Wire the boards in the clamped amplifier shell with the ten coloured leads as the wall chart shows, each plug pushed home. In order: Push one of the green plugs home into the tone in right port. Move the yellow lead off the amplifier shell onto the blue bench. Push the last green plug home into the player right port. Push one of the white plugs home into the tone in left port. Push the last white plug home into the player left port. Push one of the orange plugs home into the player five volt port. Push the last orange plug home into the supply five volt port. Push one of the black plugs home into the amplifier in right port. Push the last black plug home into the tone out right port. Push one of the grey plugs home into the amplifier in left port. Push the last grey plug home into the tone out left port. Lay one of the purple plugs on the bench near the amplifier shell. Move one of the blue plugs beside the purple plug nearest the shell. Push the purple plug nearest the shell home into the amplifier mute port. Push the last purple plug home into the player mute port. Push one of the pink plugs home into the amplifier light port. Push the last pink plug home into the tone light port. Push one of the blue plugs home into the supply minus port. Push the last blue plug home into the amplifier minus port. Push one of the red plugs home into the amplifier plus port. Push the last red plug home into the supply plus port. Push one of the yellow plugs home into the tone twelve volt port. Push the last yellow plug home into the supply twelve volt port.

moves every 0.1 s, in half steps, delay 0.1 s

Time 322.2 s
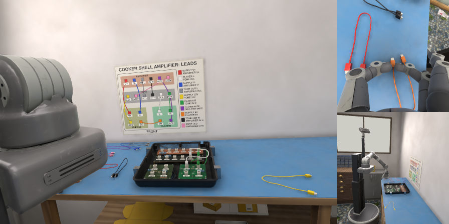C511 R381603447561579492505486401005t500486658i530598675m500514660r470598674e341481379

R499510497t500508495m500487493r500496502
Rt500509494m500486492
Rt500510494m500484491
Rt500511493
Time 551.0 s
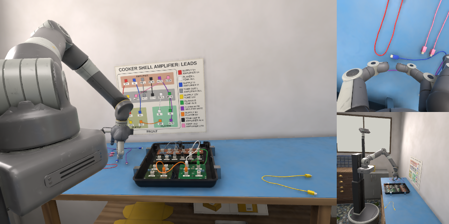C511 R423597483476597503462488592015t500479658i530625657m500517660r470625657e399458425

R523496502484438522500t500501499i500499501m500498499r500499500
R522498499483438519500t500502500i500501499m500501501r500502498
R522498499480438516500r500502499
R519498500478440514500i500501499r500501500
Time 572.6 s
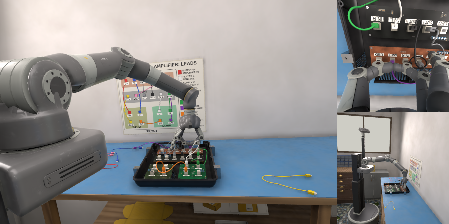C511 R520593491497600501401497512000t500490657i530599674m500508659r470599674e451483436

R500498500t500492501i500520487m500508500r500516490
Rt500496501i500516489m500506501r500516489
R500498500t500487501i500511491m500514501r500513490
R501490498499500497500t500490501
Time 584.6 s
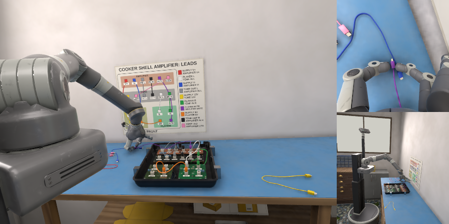C511 R436604524480590539557478579012t500481658i530623659m500516660r470624658e403481434

Ri500501499
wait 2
Rt500506500m500495500
hold
Rm500495500
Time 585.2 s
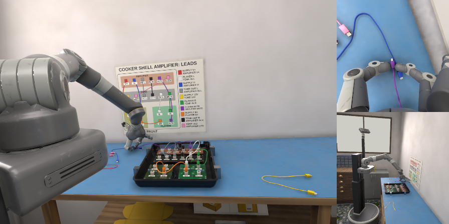C511 R436604524480590539557478579009t500483658i530624657m500514660r470624657e403481434

Rt500504500m500495500
Rt500504500m500495500
Rt500500499m500499499
Rt500502497i500498502m500495496r500499501
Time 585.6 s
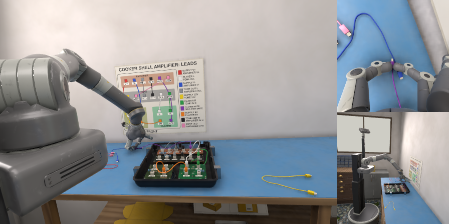C511 R436603524480590539557478579002t500486659i530624657m500511662r470624657e403481434

Rt500504496i500493506m500492494r500495504
Rt500505496m500490494r500491508
Ri500492506m500491495
Rt500506496i500492506m500490495r500492506
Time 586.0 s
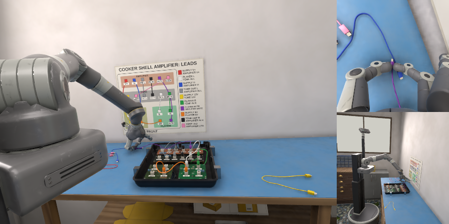C511 R436604524480590539557478579002t500486658i530620661m500511660r470620661e403481434

Ri500492506r500492506
R500498500i500492505r500492506
R500494500i500492505r500492505
R500484500i500492505r500496503
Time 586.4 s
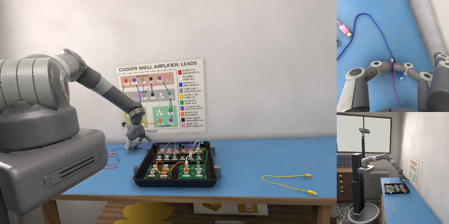C511 R436603524480590539557478579002t500485658i530609669m500511660r470610669e403481434

R500472500i500492505
R500468500i500492505r500498501
R500472500i500494503r500501499
R501482498
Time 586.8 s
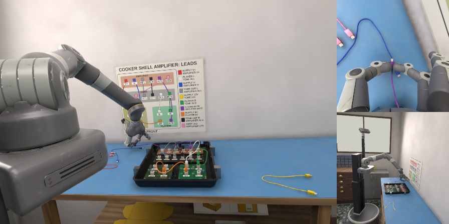C511 R436598524480590540558478579002t500485658i530600674m500511660r470604673e402477433

hold
Ri500498501r500505497
hold
hold
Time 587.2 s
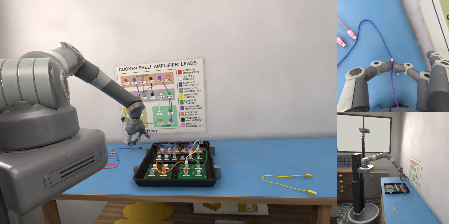C511 R436596524480590539557478579002t500485658i530597676m500511660r470604673e402475433

R506494496498494499500t500509495m500486492r500503498
R510488489499484497500t500511493m500484490
R519478481497474497500i500499500m500483490
R526472473494464494500
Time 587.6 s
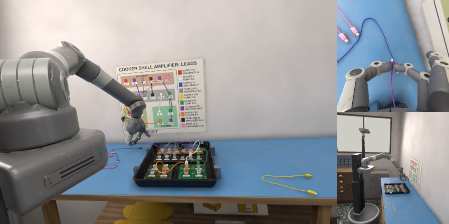C511 R437594522478590537550478584002t500485658i530596676m500510660r470607671e403474433

R533464467493450491500t500512493r500501499e525486502
R538460458491442490500e527488503
R544458452491438488500
R547460451494436487500
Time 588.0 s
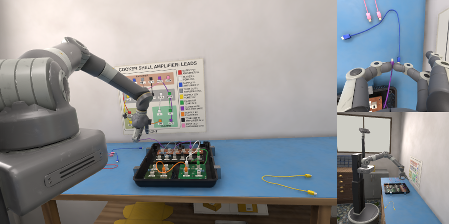C511 R445586514474594522513480597001t500486659i530595676m500510660r470604673e408471433

R545462450496436486500
R546464448497436484500
R545466446499436485500
R546468446501436485500
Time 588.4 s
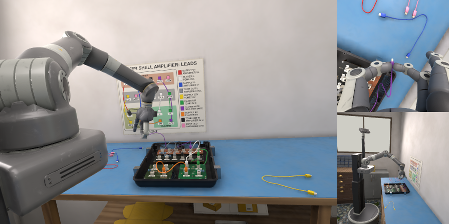C511 R455578502477597509463483591001t500486659i530595676m500510660r470603673e411466432

R547472444503438484500e482484490
R547476444506438483500e475484487
R546482442508438484500e477484488
R548488441507438486500
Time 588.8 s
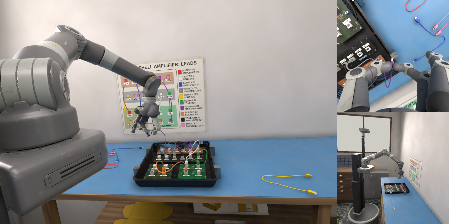C511 R466572490486599504422487562001t500486659i530595676m500510660r470603673e408461430

R548492441511440487500
R548496443512442489500
R546496442514442490500
R548496443515444493500
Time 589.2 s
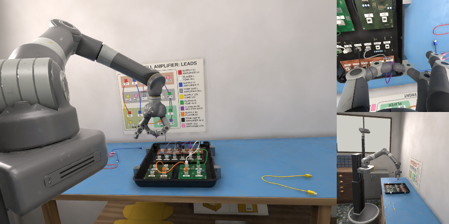C511 R477571476492599508402491519001t500486659i530595676m500510660r470603673e406457427

R548498443515446495500e523482495
R547498444517446495500e532486499
R545500444518444498500e546484501
R548500443517444500500e564486504
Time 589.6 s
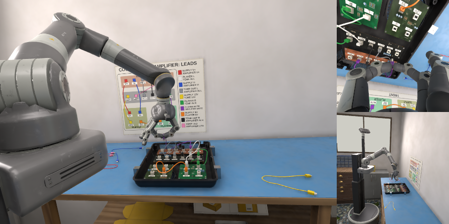C511 R487570464491598518403495476001t500486659i530595676m500510660r470603673e411452426

R550504441518444504500e581492505
R553508440519442507500e595502506
R555510439518440509500e606510505
R555512441518440510500e613520504
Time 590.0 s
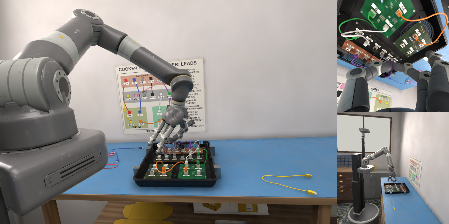C511 R497571453480595524420499440001t500486659i530595676m500510660r470603673e429450427

R552514442517444512500e617528499
R552516444516446516500e615536494
R548522447512450515500
R542534453509460512500
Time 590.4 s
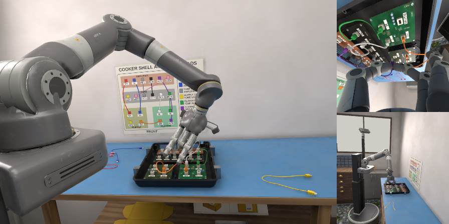C511 R509575438459588522458503409001t500486659i530595676m500510660r470603673e454457427

R532544463505472510500
R524550473504482506500
R517550481503490503500
R510546489
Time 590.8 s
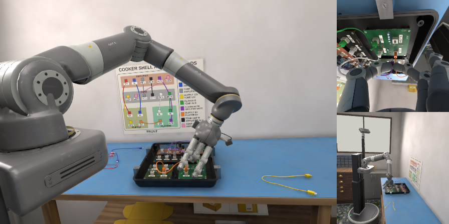C511 R516585430449584516477505403001t500486659i530595676m500510660r470603673e470468425

R504536495
R501524498
R500514500
hold
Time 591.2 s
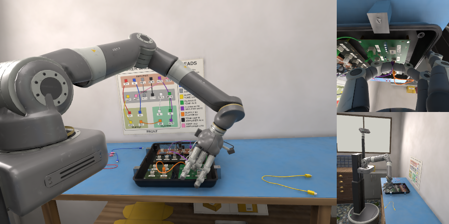C511 R517592429448584516477505403001t500486659i530595676m500510660r470603673e474474426

R500502500
hold
hold
R500506500
R501514498
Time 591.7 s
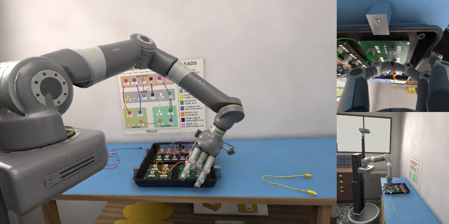C511 R517593429449584516477505403001t500486659i530595676m500510660r470603673e474475426

R501516498
R502512501499498497500
R506504500496496492500
R507498498494494487500
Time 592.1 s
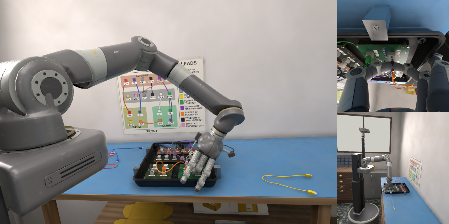C511 R517596429450585515478504402001t500486659i530595676m500510660r470603673e474477426

R507496498493494483500
R506494500493494483500
R507494498493494483500
R509496499493494483500
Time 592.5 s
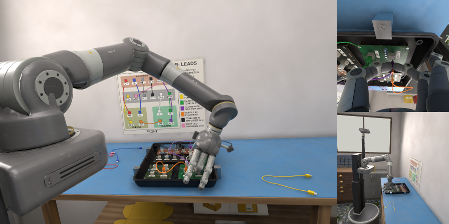C511 R519595429460591508483502401001t500486659i530595676m500510660r470603673e467476430

R507498498493494485500
R506498500493494485500
R504498499495496490500
hold
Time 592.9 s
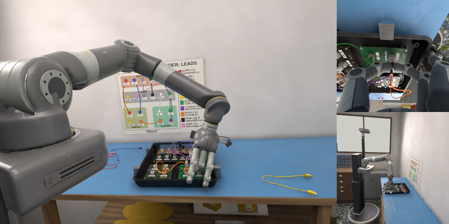C511 R521594429470595503487499401001t500486659i530595676m500510661r470603673e458477433

hold
R500494500501500504500
R500488500500500506500
R503484499501500504500
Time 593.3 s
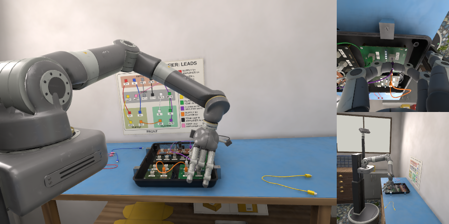C511 R521593429469595502488498401001t500486659i530595676m500510661r470603673e458476433

R504484499503500503500
R511490500
R517496500
R515500501
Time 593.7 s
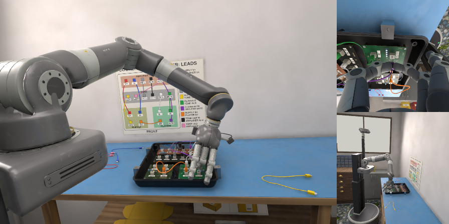C511 R522591428467594503488499401001t500486659i530595676m500510661r470603673e460474432

hold
hold
R498500499
hold
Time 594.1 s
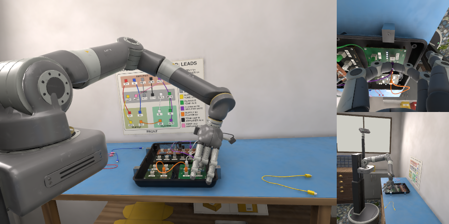C511 R524591429467594503488499401001t500486659i530595676m500510661r470603673e462475431

hold
R500504500
R498510499
R498512499
R500510500
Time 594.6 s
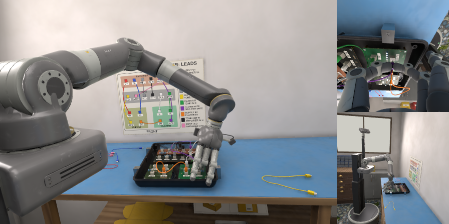C511 R524592429467594503488499401001t500486659i530595676m500510661r470603673e462475431

R500506500
R500504500
R500506500
hold
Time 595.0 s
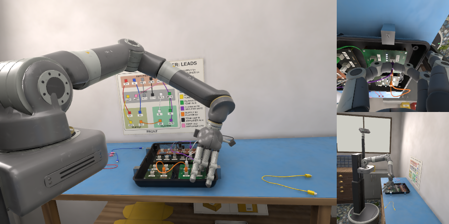C511 R524594429467594503488499401001t500486659i530595676m500511661r470603673e462476432

hold
hold
hold
R498504499499502485500
R498504499495500471500
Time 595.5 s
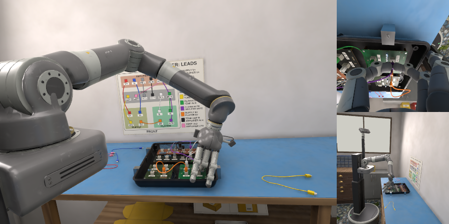C511 R524594429467594503488499401001t500486659i530595676m500511661r470603673e462477432

R493504502496500465500
R496506501496500465500
R500506500495500471500
R500506500497500480500
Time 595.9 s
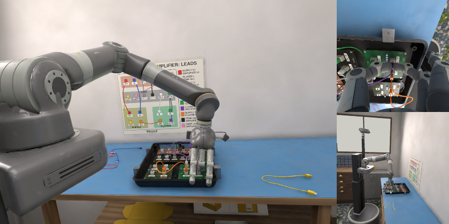C511 R523594429487599502487500401001t500486659i530595676m500511660r470603673e444477436

R500506500498500489500
hold
hold
R507510498t500513490m500480488
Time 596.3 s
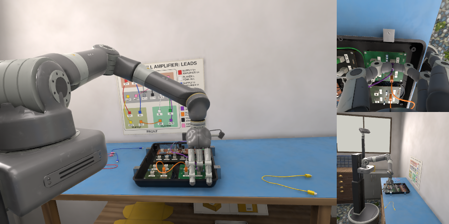C511 R523594429500600500488500401001t500486659i530595676m500511660r470603673e437478437

R509512499t500517488m500475484
R507514498t500517488m500474483
R504516499
R502518501
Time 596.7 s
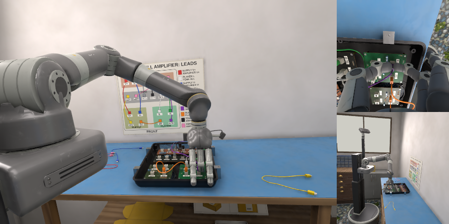C511 R524595429500600499487499401001t500486658i530595676m500511661r470603673e438479438

R500518500m500474482
hold
hold
R500504500
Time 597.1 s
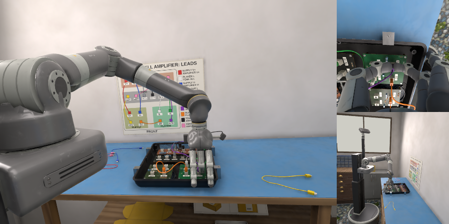C511 R525596429500600500487499401001t500486658i530595676m500511661r470603673e438479438

R500498500t500513492m500479487r500504498
R500498500500500500500t500504497m500492496r500501499
Rt500499500m500501500r500499500
Rt500498500m500502500r500499501
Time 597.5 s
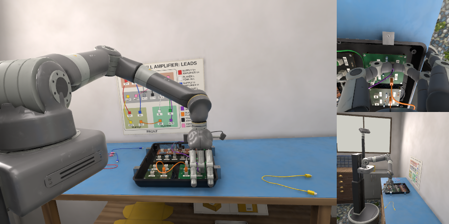C511 R524595429499600499487499401001t500486658i530595676m500511661r470604673e438479438

Rt500496500m500504500
Rt500495500m500505500
Rt500495500i500515492m500505500r500510494
Rt500498500i500517491m500503499r500511492
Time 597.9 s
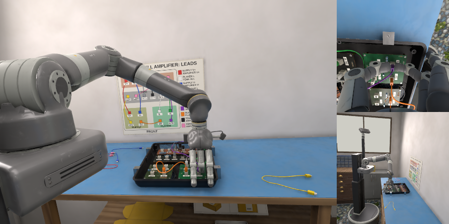C511 R525595429500600499487499401008t500483658i530595676m500514661r470604673e438479438

Ri500520488r500517488
Ri500516489
R500498500i500513490r500510492
R496492501498500499500
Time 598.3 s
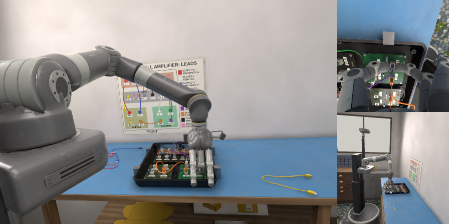C511 R524595429500600499487499401013t500481658i530618663m500517660r470620661e438479438

R491486501i500505496r500503497
R489488500496500501500r500501499
R489492500
R493496502497500501500
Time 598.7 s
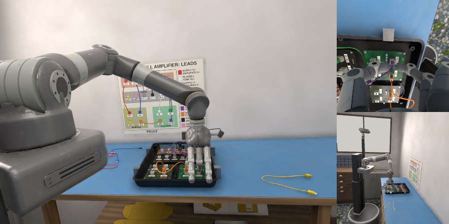C511 R523593429500600497487497401013t500481658i530624658m500517660r470624657e436478437

hold
hold
Rt500504500m500496500
Rt500505500m500495500
Rm500495500
